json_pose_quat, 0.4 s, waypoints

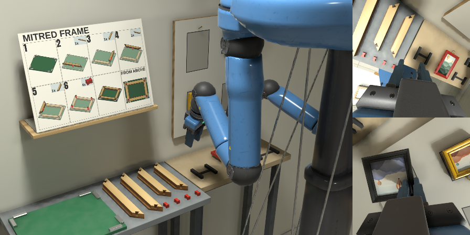R 515 -152 250, 90 -4 -44, 16 96 25, 15. L 385 152 190, 33 -7 -94, 29 -94 17, 36. Camera -835 1064 946, 75 -52 -40, -56 -83 1
{"right": {"position": [0.515, -0.152, 0.250], "rotation": [0.523, 0.135, 0.839, 0.063], "gripper": 0.015}, "left": {"position": [0.385, 0.152, 0.190], "rotation": [0.061, 0.972, 0.161, 0.160], "gripper": 0.036}}

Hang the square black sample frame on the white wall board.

{"right": {"position": [0.519, -0.156, 0.260], "rotation": [0.559, 0.015, 0.829, 0.016], "gripper": 0.000}}
